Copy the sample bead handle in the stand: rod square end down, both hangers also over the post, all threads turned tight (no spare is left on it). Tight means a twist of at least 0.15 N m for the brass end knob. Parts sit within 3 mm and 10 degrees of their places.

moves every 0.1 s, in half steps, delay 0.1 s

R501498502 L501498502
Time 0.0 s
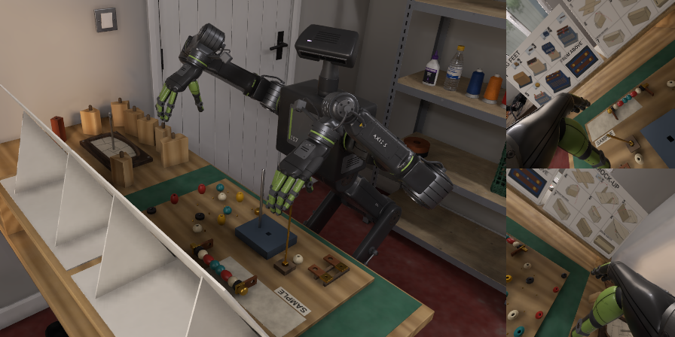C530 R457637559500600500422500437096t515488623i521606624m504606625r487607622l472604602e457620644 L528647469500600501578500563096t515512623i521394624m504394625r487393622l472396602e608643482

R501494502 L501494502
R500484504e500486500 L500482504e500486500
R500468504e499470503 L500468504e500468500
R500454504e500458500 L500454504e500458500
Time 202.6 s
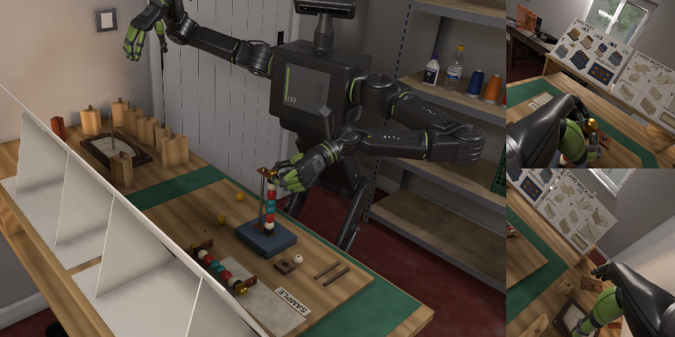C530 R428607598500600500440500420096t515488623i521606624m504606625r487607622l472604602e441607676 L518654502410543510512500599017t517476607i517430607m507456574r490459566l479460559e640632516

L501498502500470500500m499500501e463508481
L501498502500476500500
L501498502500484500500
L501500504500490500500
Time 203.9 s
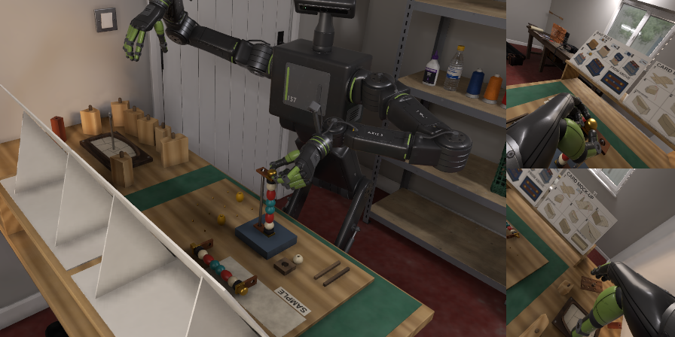C530 R428607598500600500440500420096t515488623i521606624m504606625r487607622l472604602e441607677 L518654501410543490489500599009t517471607i518436608m506457574r490459566l479460559e630635511

Lt500493496i501508495m501500498r500500499l500500499
Lt502484492i503516490m501500497r500500497l500500497
Lt503478488i505521486m500500497
Lm500500497r500500497l501500498
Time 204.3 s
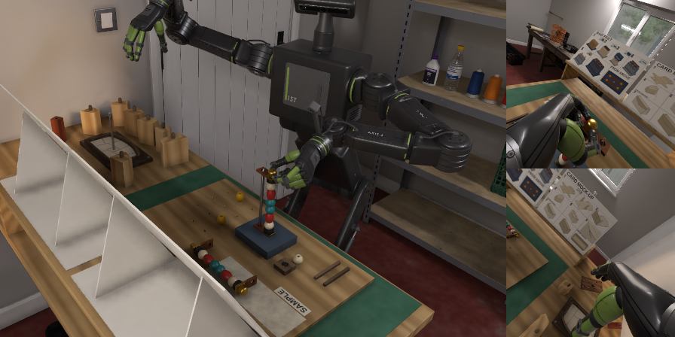C530 R428607598500600500440500420096t515488623i521606624m504606625r487607622l472604602e441607676 L518654501410543491490500599009t518471606i518437608m507457572r490459564l479460557e631635511

Lt503476487i505523485m500500497r500500497l501499498
Lm500500497l501499498
Lm500500497r500500497l500500498
Lt502476486m500500497l500500498
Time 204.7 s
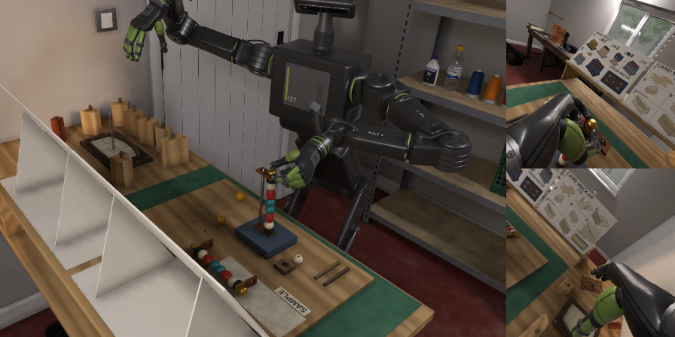C530 R428607598500600500440500420096t515488623i521606624m504606625r487607622l472604602e441607676 L518654501410543491490500599008t518470607i518437608m506456568r490459561l479460555e631635511

L501498502500502500500m500500497r500499497l500500498
L501498502500506500500
L502500501500514500500m500499498r500499498l500499498
L502500501500522500500
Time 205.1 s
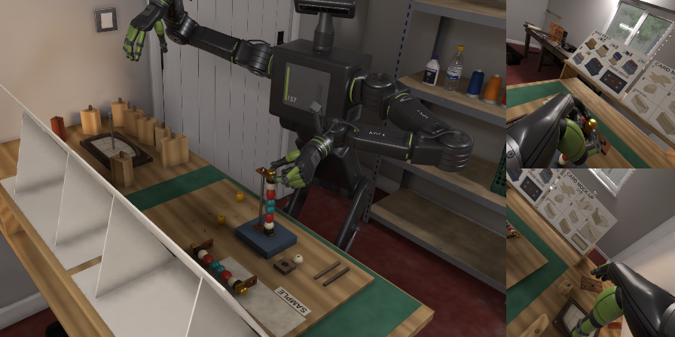C530 R428607598500600500440500420096t515488623i521606624m504606625r487607622l472604602e441607676 L518654501410543493493500600008t518470607i518437608m506456565r490459558l479460552e631634512

L502500501500526500500
L502500499500530500500t502476485m500499499r499499499
L502500501499534498500
L502500501499534498500
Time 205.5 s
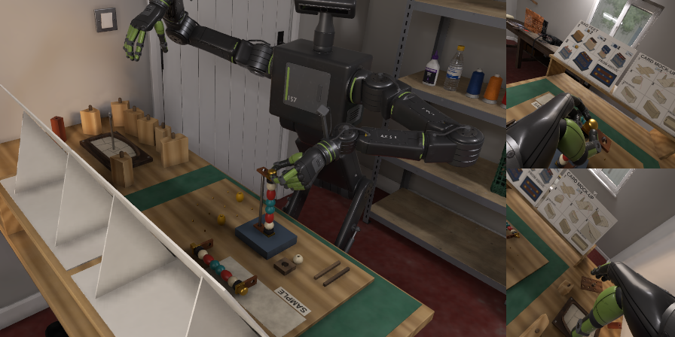C530 R429606598500600500440500420096t515488623i521606624m504606625r487607622l472604602e441607676 L518654502411543512513500599009t519470608i518438608m506455563r490458556l478459551e639632515

L502500501500532500500
L502500501500534500500
L503500503500532500500
Re500502500 L503502503502530499500e497460497
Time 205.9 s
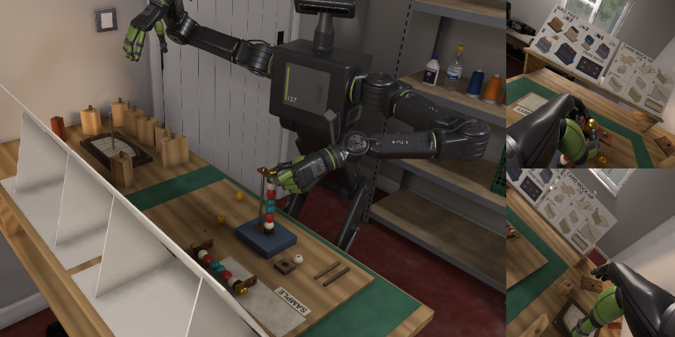C530 R428607598500600500440500420096t515488623i521606624m504606625r487607622l472604602e441607676 L518654502416544533537500593009t519471608i518438608m506455563r490458556l478459551e643629517

L504502505501526498500
L504500505499518498500
L503500503
L503500503500504500500t500475483i504522486r500499499
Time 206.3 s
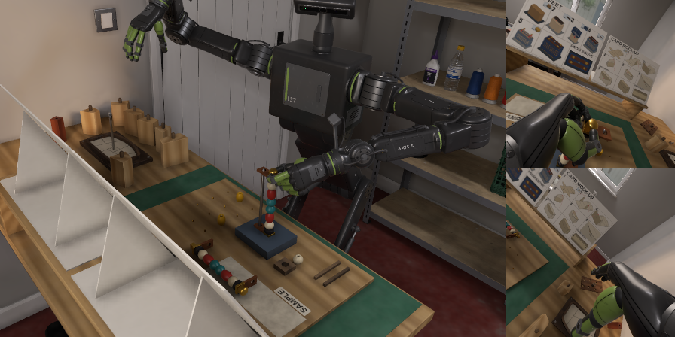C530 R428607598500600500440500420096t515488623i521606624m504606625r487607622l472604602e441607676 L519653502422543545551501586009t519470608i518438608m506455563r490458556l478459551e642620516

hold
hold
hold
Lt500487493i502513494
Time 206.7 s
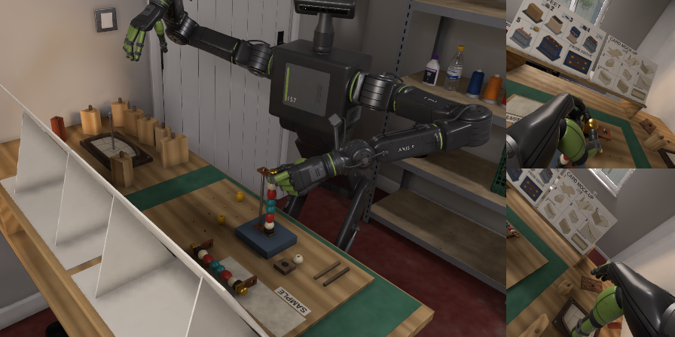C530 R428607598500600500440500420096t515488623i521606624m504606625r487607622l472604602e441607676 L519653502422543546551501586009t519470608i519437608m506455563r490457556l478459551e642619516

Lt500501500i500501500
Lt500503500i500498500
Lt500505500i499496499
Lt499507501i499493499m500501503r500501502l500501502
